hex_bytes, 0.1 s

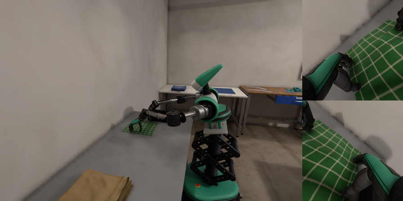R -68 658 1454, -1 100 -1, -95 0 32, 96, tips 15 -11 123, 21 104 124, 4 105 125, -13 106 122, -28 104 102. L -147 658 1253, -1 100 0, 95 1 -31, 66, tips 15 -6 124, 21 -87 125, 4 -87 126, -13 -88 121, -28 -89 109. Base. Camera 681, 0 29 96, 100 1 0

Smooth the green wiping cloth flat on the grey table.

80080080080080080009C80184D8077FF7B98078007CC8017FF7CD7FF7FF7DA8198008008008008008005E07FF7CB8008008338008008378008008358007F981D7FF800800800
